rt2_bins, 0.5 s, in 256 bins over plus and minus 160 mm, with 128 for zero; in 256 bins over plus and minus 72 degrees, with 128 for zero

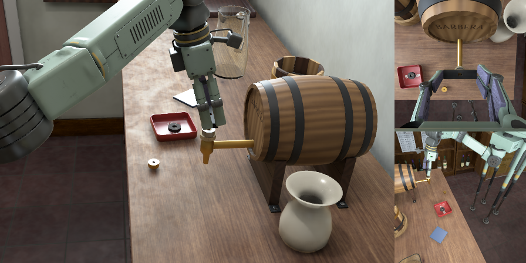R 784 -149 187, 25 -8 -96, -29 -96 0, 71. Camera 387 -866 637, 39 76 -52, 90 -43 6

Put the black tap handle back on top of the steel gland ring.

0 128 128 124 128 128 128 114
